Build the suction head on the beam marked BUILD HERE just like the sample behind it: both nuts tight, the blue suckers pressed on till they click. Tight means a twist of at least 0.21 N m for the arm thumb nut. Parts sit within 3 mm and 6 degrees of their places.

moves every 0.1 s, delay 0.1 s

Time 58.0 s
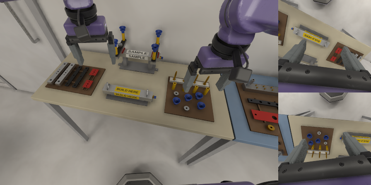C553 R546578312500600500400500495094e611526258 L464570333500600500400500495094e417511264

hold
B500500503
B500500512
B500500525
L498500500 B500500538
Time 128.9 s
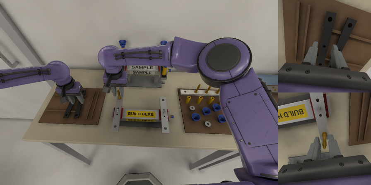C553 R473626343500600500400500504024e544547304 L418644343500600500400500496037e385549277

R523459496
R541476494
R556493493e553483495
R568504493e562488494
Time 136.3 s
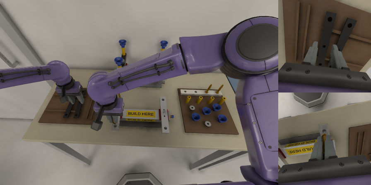C553 R472626308500600500400500505009e548536299 L418643343500600500400500496037e385549277

hold
hold
R501500499
R501501498
R501502496
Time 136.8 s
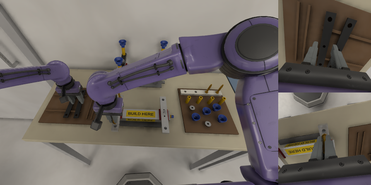C553 R472626308500600500400500505009e548536299 L418643343500600500400500496037e385549277

R500502495
R500502495
R500502495
R500503496
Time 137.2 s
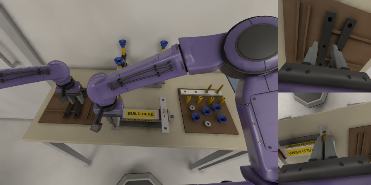C553 R472627307500600500400500505009e547536299 L418643343500600500400500496037e385549277

R500505497
R500506498
R500506499
R500506500
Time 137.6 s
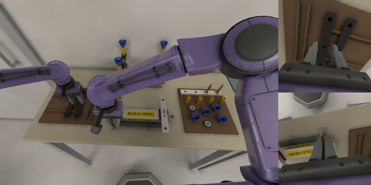C553 R472628306500600500400500505009e547536299 L418643343500600500400500496037e385549277

R500506500
R500506500
R500506500
R500505500
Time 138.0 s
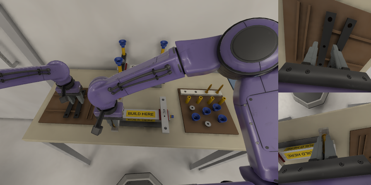C553 R472630306500600500400500505009e546537299 L418643343500600500400500496037e385549277

R501504500
hold
hold
hold
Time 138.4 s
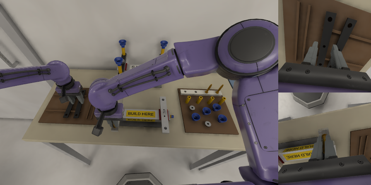C553 R472631306500600500400500505009e546537299 L418643343500600500400500496037e385549277

R500500500500500500515
hold
hold
hold
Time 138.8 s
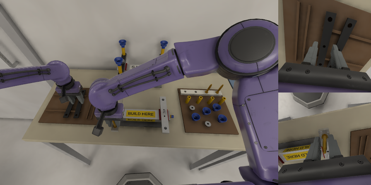C553 R472631306500600500400500505024e546537299 L418643343500600500400500496037e385549277

R500496499
R500490500e504497500
R500476500e507492497
R500460500e511485493
R504449501e515480490
